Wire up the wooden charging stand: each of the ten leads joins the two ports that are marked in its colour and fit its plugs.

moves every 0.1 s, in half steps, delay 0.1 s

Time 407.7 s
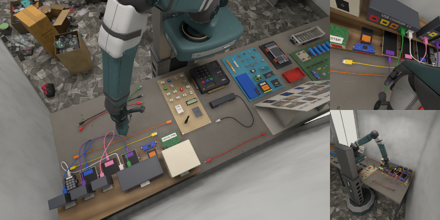C568 R465694314506584555483555418010t518529607i517565608m506543574e490555338

R501516534515468486500
R502516533515470486500
R502514533514470485500
R502514536512470483500
R501514534511470482500
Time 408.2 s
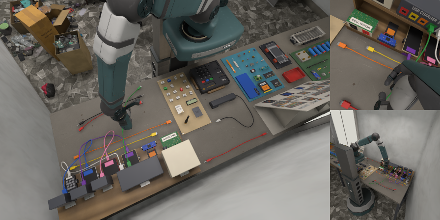C568 R465697324499575566515565426010t518529607i517565608m506543574e485560338

R502516533511470482500
R504516535510470480500
R504516535509470478500
R504514535506470478500
R504514535506472478500
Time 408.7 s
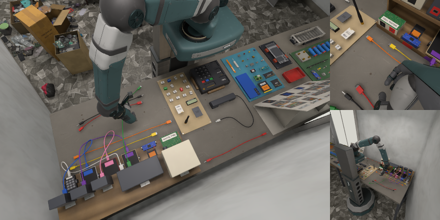C568 R465702334493570571547565440010t518529607i517565608m506543574e480567338

R504516535505474476500
R502516533504474475500
R504516535502474473500
R502514536500474473500
R504514535500476473500
